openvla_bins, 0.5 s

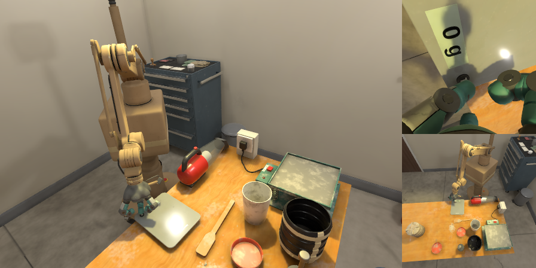R -234 300 851, 12 98 18, 14 16 -98, 28, tips 0 -3 115, 30 17 96, -30 17 96. Camera 721, -7 -85 -52

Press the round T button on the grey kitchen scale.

128 136 133 128 128 128 52 128 129 128 128 128 128 128 128 128
